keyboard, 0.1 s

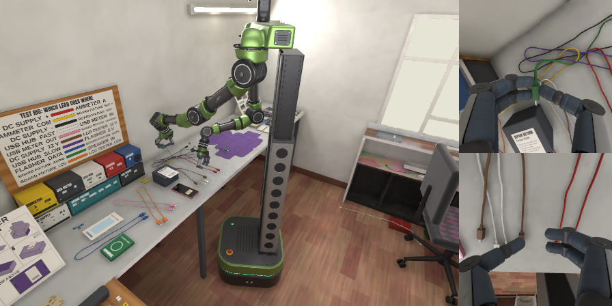R -156 901 1355, 3 100 3, 38 -4 92, 28, tips 0 -24 130, 12 22 130, -12 22 131. L -433 813 1459, -31 93 17, 90 23 36, 5, tips 0 12 128, 12 -10 130, -12 -10 131. Base. Camera 1757, 1 50 86, 100 -2 0

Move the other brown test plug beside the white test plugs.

R> a5 w25 q4 x1 L> x5
